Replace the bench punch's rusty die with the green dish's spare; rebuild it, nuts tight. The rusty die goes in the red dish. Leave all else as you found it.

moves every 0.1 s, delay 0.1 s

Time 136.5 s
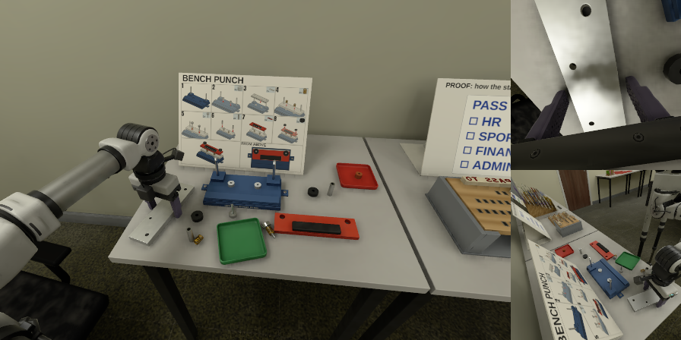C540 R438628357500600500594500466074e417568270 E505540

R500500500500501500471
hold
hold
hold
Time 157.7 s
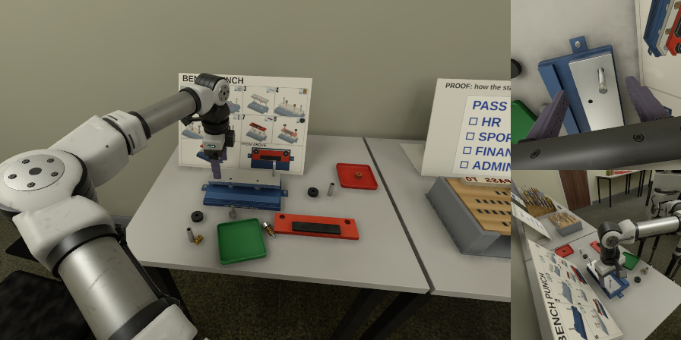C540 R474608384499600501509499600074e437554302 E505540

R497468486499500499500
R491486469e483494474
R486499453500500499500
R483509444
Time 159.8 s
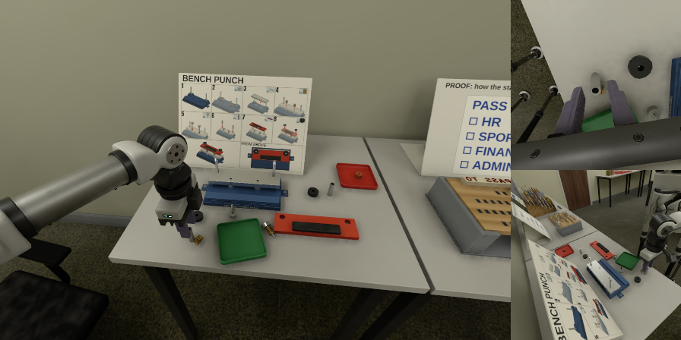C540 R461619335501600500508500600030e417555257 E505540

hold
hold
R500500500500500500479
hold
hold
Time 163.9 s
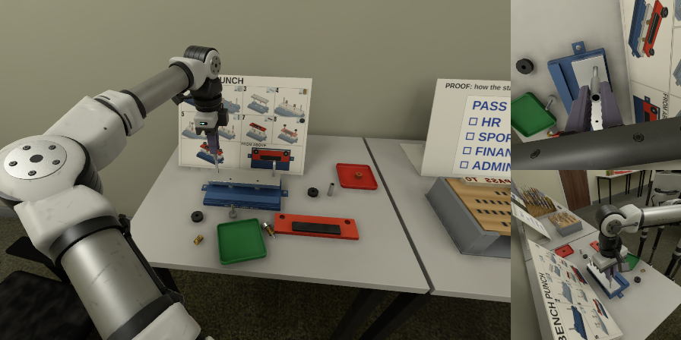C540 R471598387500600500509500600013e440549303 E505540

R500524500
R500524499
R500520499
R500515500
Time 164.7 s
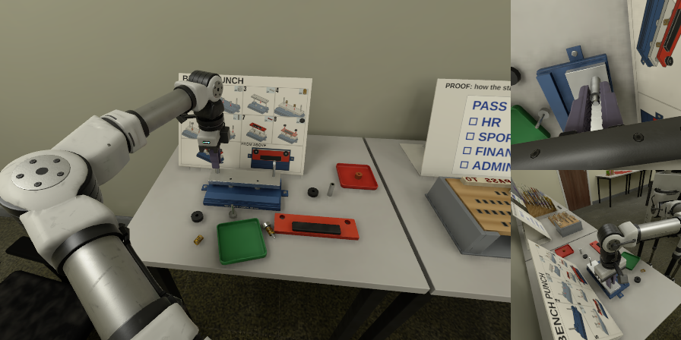C540 R471611387500600500509500600013e438555304 E505540

hold
hold
hold
hold
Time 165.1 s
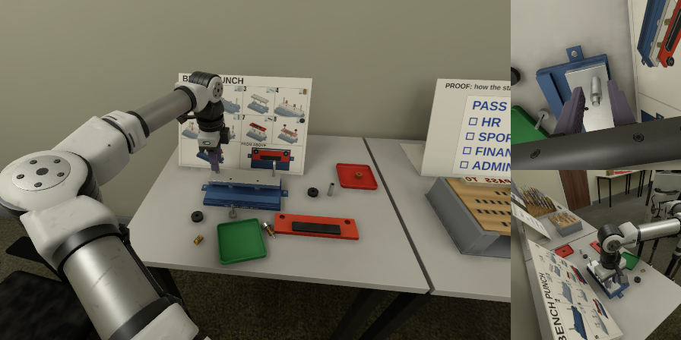C540 R471611387500600500509500600030e438555304 E505540

hold
R500491500
R500482500500500500503
R500476500
R500476499
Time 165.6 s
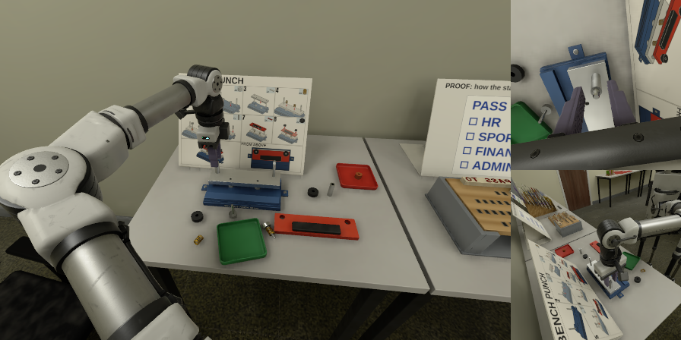C540 R471606387500600500509500600030e438553303 E505540

R500483495499504499500
R500490491499511497500
R499496482498521494500
R499498473497529491500
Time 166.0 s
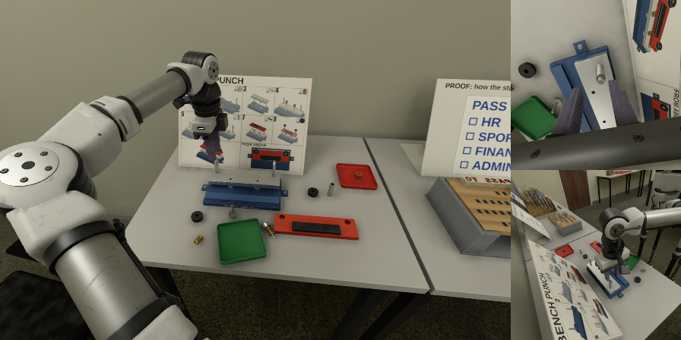C540 R471600384503600499520500598033e438550302 E505540

R499498467495534490500
R499498464493537490500e486517489
R498498463492538491500e490511491
R497499463491538492500e494499490
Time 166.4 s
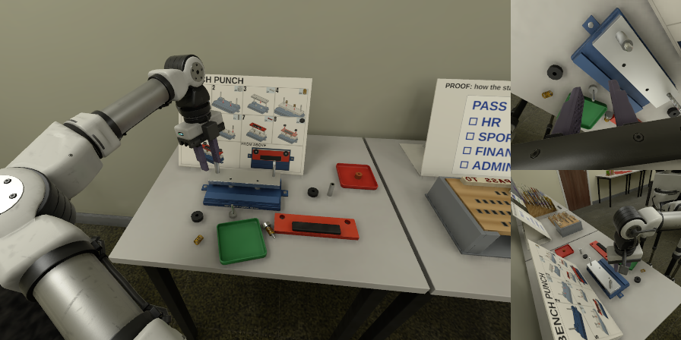C540 R471599370514598487565501576033e431555296 E505540

R497500462490537493500e498487490
R496502461489537495500e499489493
R494505462489536497500e500490494
R494508463489535498500e500490493
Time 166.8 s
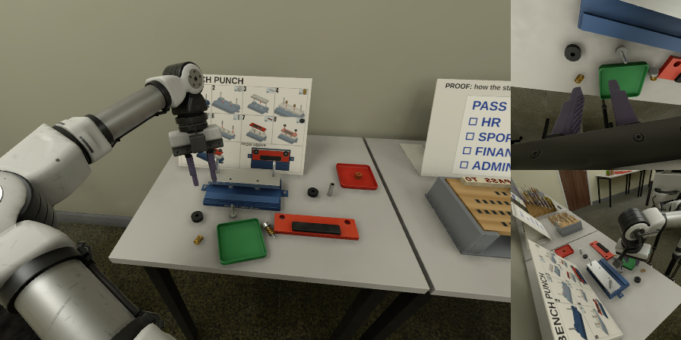C540 R470599354510594466595501531033e429553291 E505540

R494511463489535499500e502487494
R493514464489534500500e502487494
R493518470491530501500e499496496
R494521478493526501500e498504499
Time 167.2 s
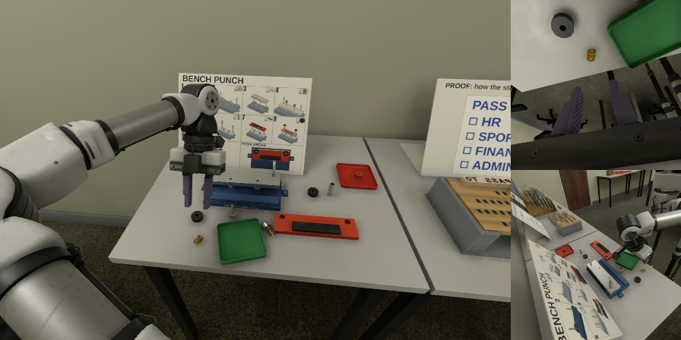C540 R467604338490587452598501481033e430548288 E505540

R497526488496518501500e500502502
R499527497499510500500e503497503
R499521500500505500500e502499503
R499515500e500503502
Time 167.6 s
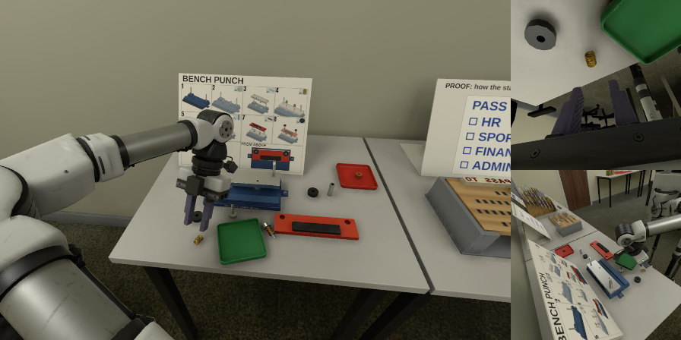C540 R466615334478584451591500459033e430548289 E505540

R500508500
hold
hold
hold
R500506501500504500495
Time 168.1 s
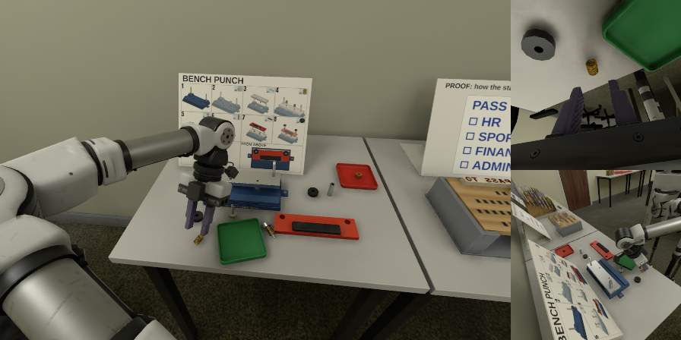C540 R466618334477584451591500458033e430549290 E505540

R500513501501508500500
R501518501501507500500
R501518501
R500514500500501500500
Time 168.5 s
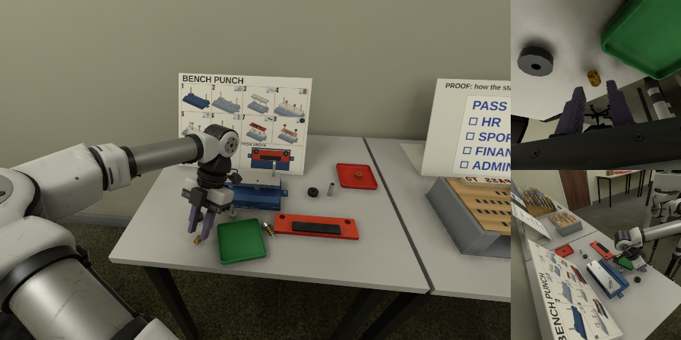C540 R466623334473585454587500450028e430551291 E505540

R499509500
R500504500
hold
hold
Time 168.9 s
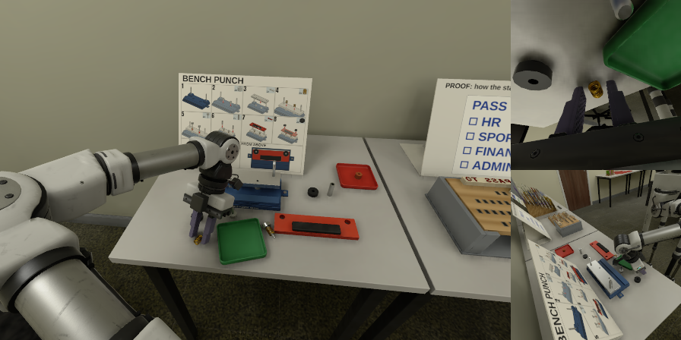C540 R466627334473585454587500450028e429553292 E505540

R500500500500500500480
hold
hold
hold
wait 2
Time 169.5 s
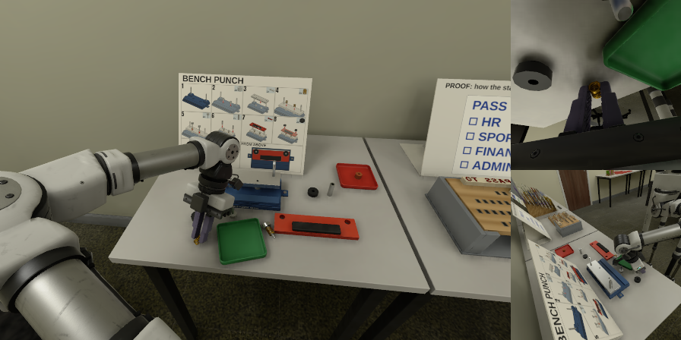C540 R466627334473585454587500450014e429553292 E505540

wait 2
R500490500
R500480501501500499500
R501472502505500497500
R502470505509500495500
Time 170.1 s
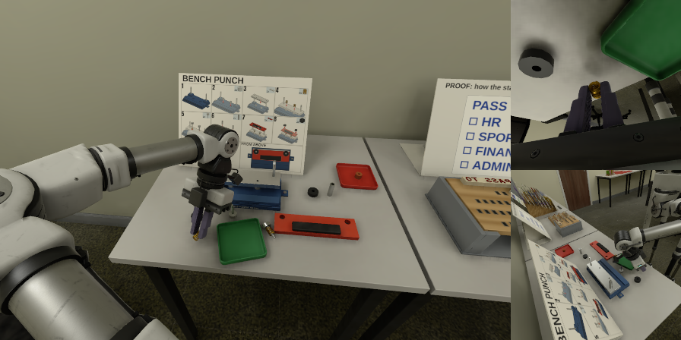C540 R466621334474586456587500450014e430551290 E505540

R505473512515501491500
R507478521520502487500
R508483526523503485500
R509485528524503484500
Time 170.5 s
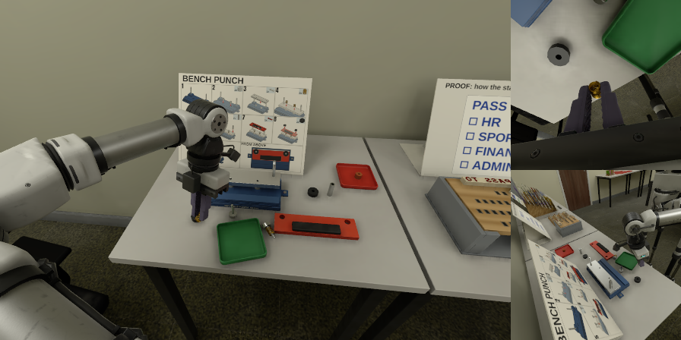C540 R468611341487597478586500448014e426547281 E505540

R510488528525503484500
R511490529525503484500
R511492530524503484500
R511494531524504483500
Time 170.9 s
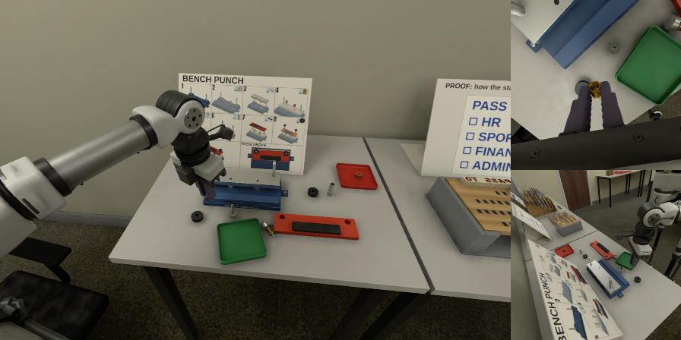C540 R472606353509599514583500444014e420555270 E505540

R511497533524504483500
R512499535523504482500
R513501536523504482500
R513502535522504482500
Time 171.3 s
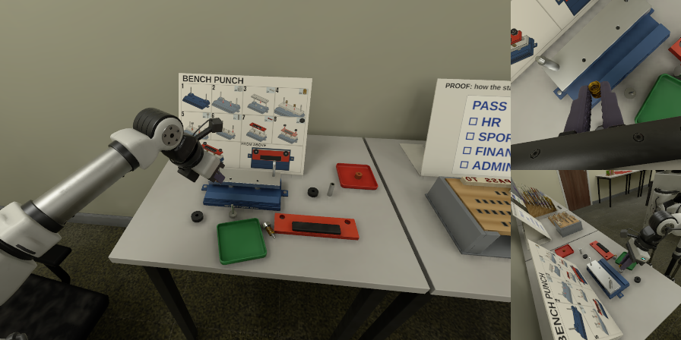C540 R477604367534583544580500439014e415573265 E505540

R511504530520503484500
R509508524517503486500
R505514514513502490500
R502519505508500494500
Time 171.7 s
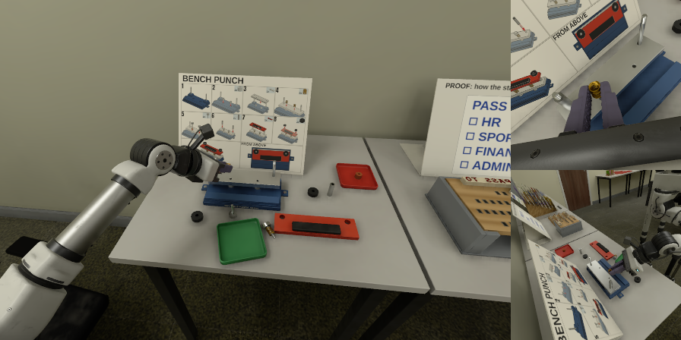C540 R481606379552559562576500435014e416595264 E505540

R501516500504500497500
R501512499
R500506500
hold
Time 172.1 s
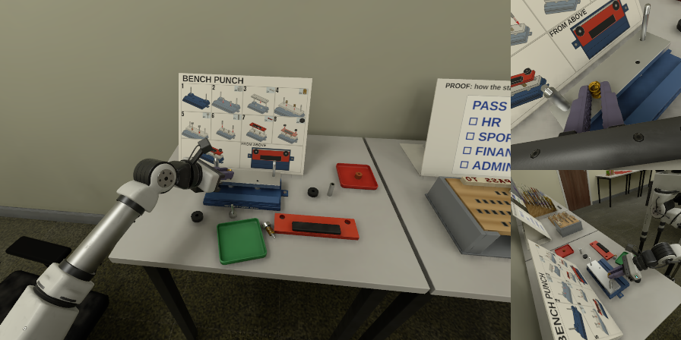C540 R482612380555553565576500435014e417605261 E505540

hold
hold
R501502500
R502504500
R502505500
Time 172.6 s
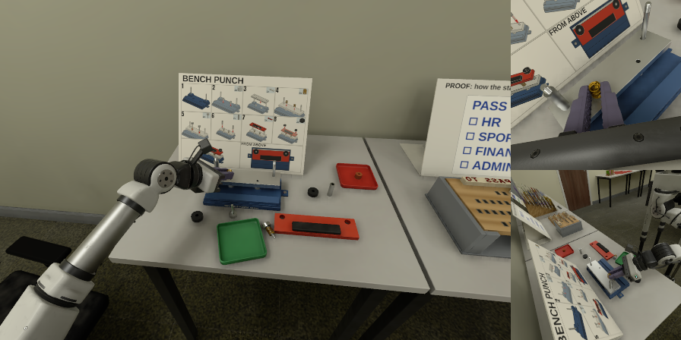C540 R482613380555553565576500435014e418605261 E505540

R501505499
R501504499
R500503500
hold
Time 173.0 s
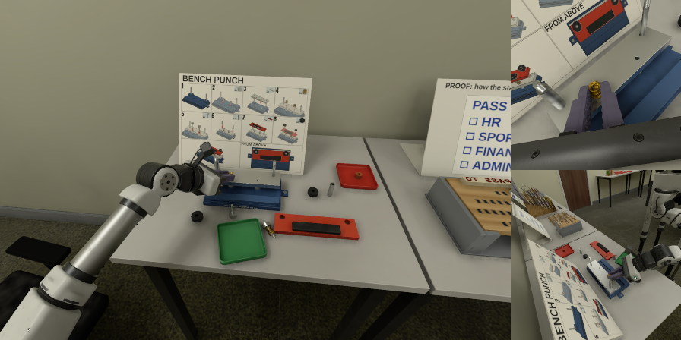C540 R482615379555553565576500435014e418606261 E505540

R500502501499500500516
hold
hold
hold
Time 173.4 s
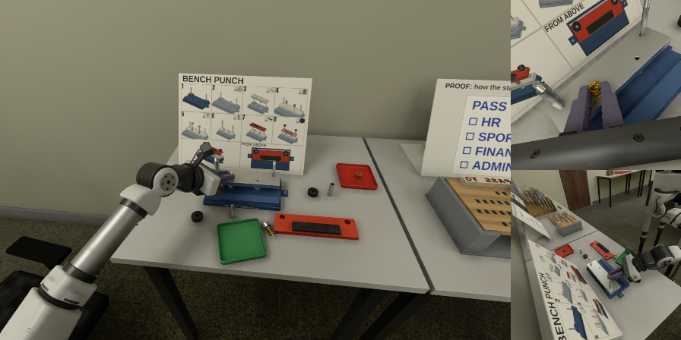C540 R482615380555553565576500435014e418606261 E505540

hold
hold
hold
hold
R498492498
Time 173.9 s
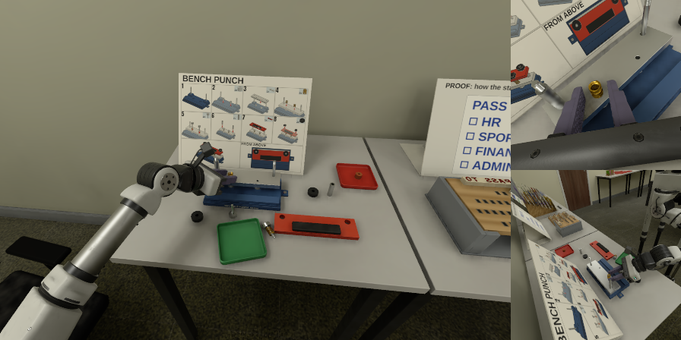C540 R482615380555554564576500435030e418606261 E505540

R496484496498500502500
R495478492493500506500
R497476490489501510500
R501480488484505514500
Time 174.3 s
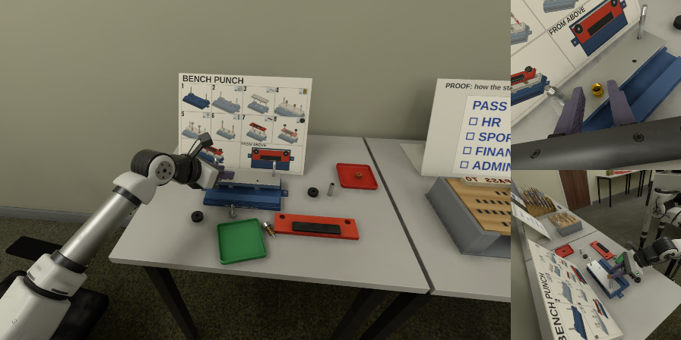C540 R481608377551561561576500435030e416600262 E505540

R506487486480509518496
R508492486480512521500
R508494486481513522500
R507497485481514523500
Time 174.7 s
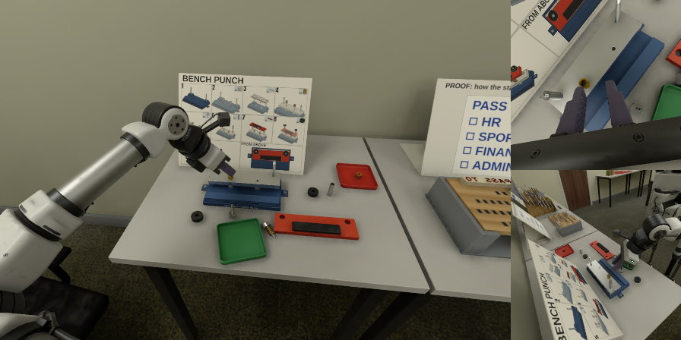C540 R483603372538586534567500426026e417576273 E505540

R506498485482514524500
R505499485483514525500
R503500485485513526500
R502503484487514526500
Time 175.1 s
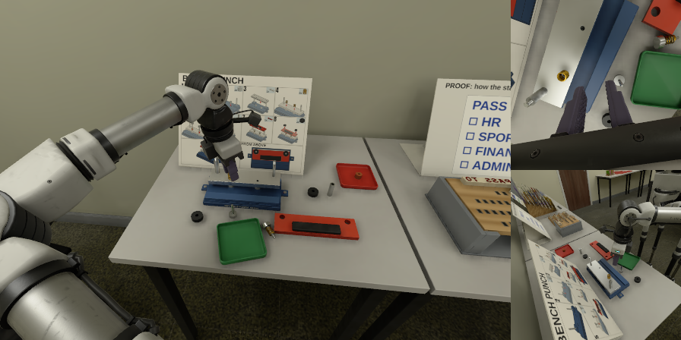C540 R485602365508600505550500413026e426557289 E505540

R502505484488514527500
R502507484489514527500
R502508485491514528500
R502511486492513527500
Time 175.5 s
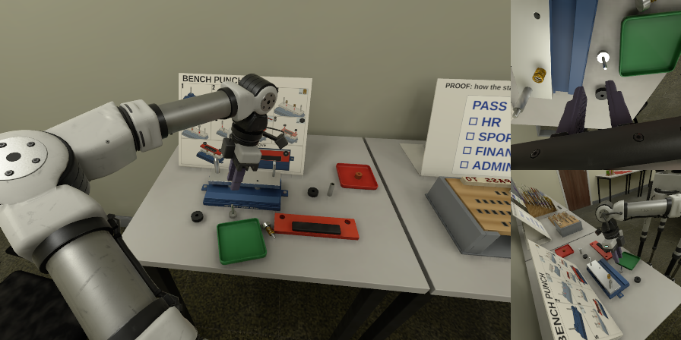C540 R486604358469595490531500405026e439545300 E505540

R501515488494512525500
R500520493496507519500
R499522497498503513500
R499520500499500507500
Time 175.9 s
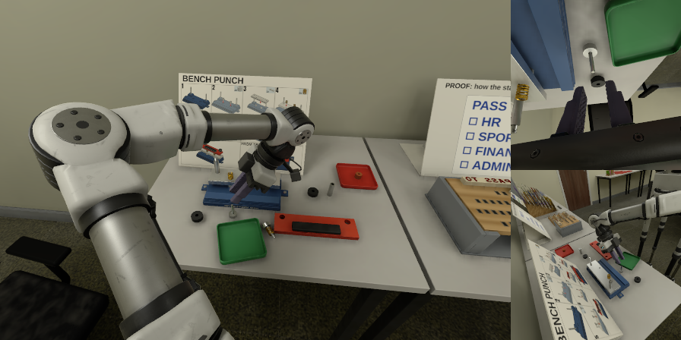C540 R486611354439579489518500402026e450542309 E505540

R500514500
R500507500
hold
hold
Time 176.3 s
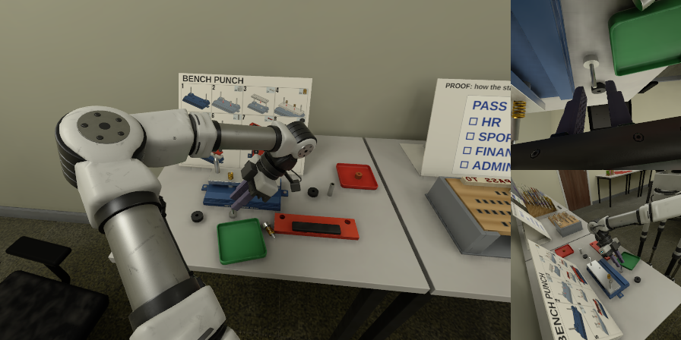C540 R486616354436576489518500402026e453544313 E505540

hold
R499507500500500500496
R498513501
R499516501
R500515500
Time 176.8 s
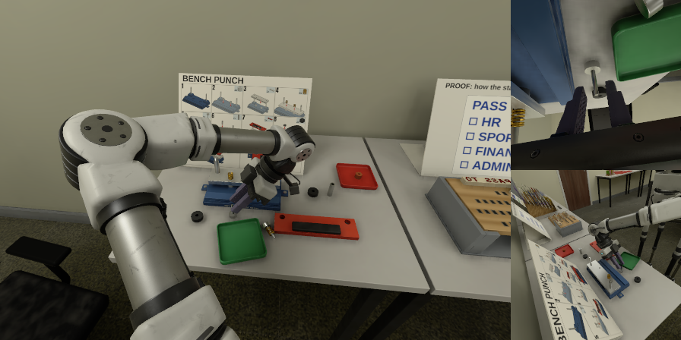C540 R485620355436576489518500402022e453546313 E505540

R500512500
R500507500
R500503500
hold
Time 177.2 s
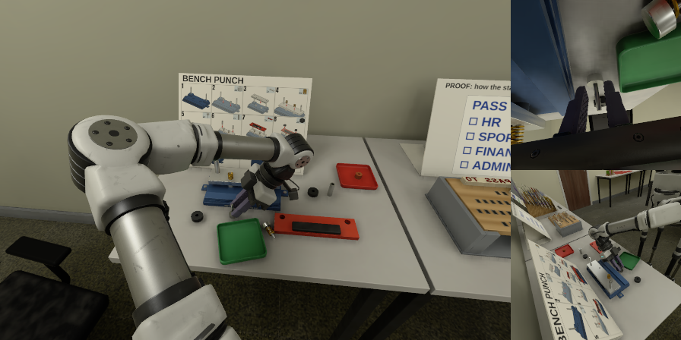C540 R485624355436576489518500402022e453548315 E505540

R500500500500500500478
hold
R500500500
hold
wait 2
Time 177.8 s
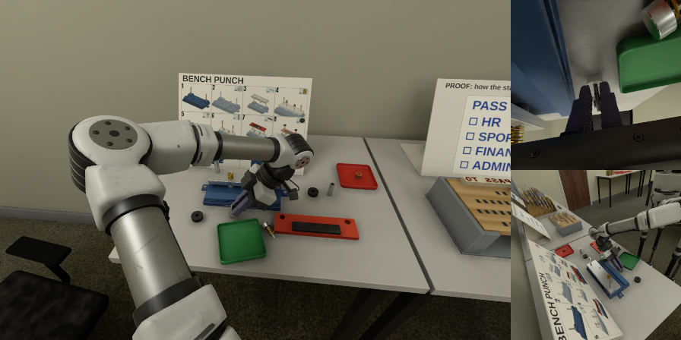C540 R485624355436576489518500402005e453549315 E505540

hold
hold
R500491500500500499500e497499497
R500481500500500497500
R499477499501500493500
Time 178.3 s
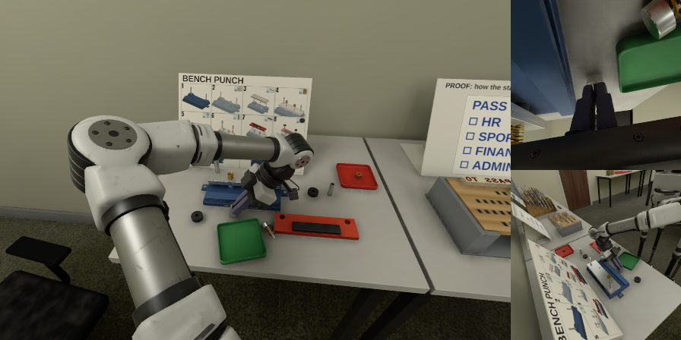C540 R486623355436576489518500402005e452548314 E505540

R497480499502499489500
R491486498503496482500
R485491497504493476500
R481495495506491473500
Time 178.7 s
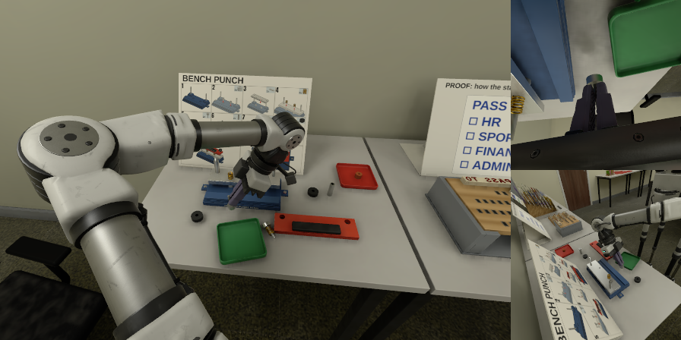C540 R484615354450586490520500402005e444545306 E505540

R480496495507491473500
R479497496508491473500
R479497497509490473500
R478497497510490473500
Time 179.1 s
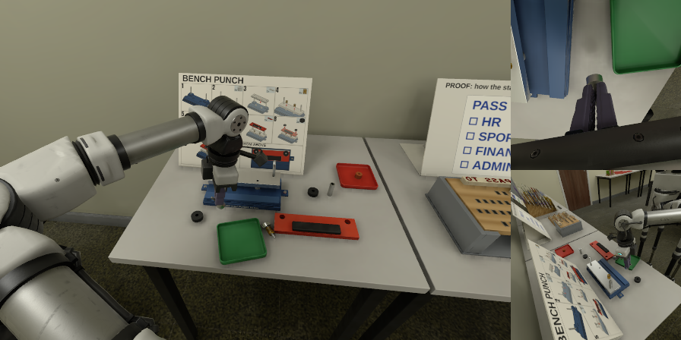C540 R476613352488599496533500405005e426553285 E505540

R478498497511490474500
R476499497512490475500
R475500498513490475500
R473502498514489476500
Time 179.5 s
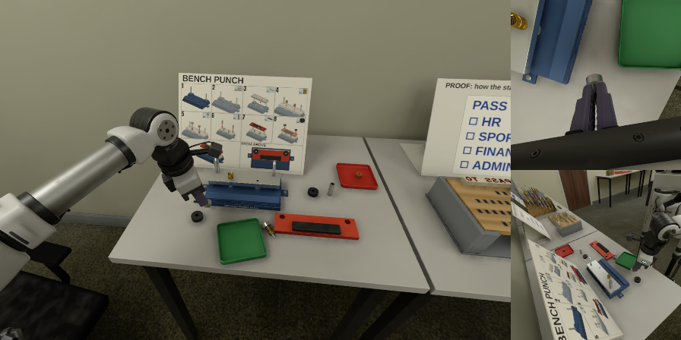C540 R467612351526596513546500411005e415570262 E505540

R472504498515489477500
R472505497516489478500
R472507498516490478500
R476510498516491480500
